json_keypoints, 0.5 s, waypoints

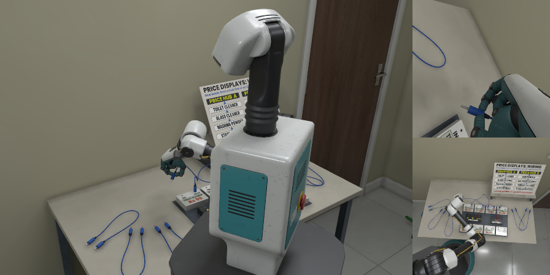R 430 -416 142, -6 -16 -99, 100 -1 -6, 1, tips 19 35 107, 19 55 108, 6 45 62, -10 43 56, -22 42 51. Base. Camera -216 695 899, 38 -82 -42, -90 -43 2
{"arm": {"points": [437.7, -397.1, 260.5, 420.2, -415.9, 142.9, 440.7, -416.0, 141.6], "thumb": [18.5, 34.7, 106.5], "index": [19.4, 55.4, 108.3], "middle": [6.2, 45.1, 62.4], "ring": [-9.9, 43.1, 56.1], "little": [-21.9, 41.8, 50.8]}, "base": [0.0, 0.0, 0.000]}

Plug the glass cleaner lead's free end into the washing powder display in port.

{"arm": {"points": [407.2, -379.8, 256.7, 383.7, -432.1, 150.8, 402.9, -428.6, 146.6], "thumb": [19.8, 40.7, 103.5], "index": [19.3, 50.7, 105.5], "middle": [6.2, 44.3, 63.1], "ring": [-9.9, 43.1, 55.1], "little": [-21.5, 41.9, 50.7]}}
